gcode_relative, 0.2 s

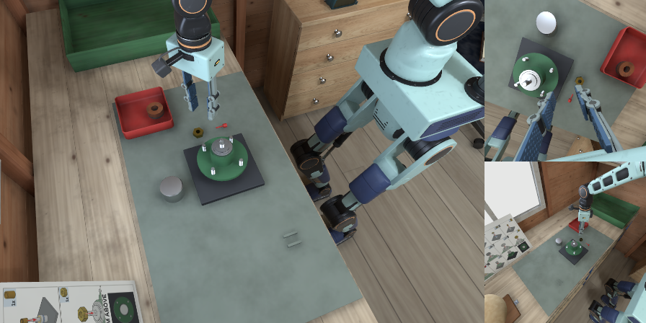R 546 -72 177, 0 0 -100, 63 -78 0, 42. Base. Camera 651 424 748, -21 -48 -85, -93 35 3

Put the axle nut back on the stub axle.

G91 G1 X4.2 Y-18.4 Z-8.5 A-0.1 B0.0 C9.7 S41.9
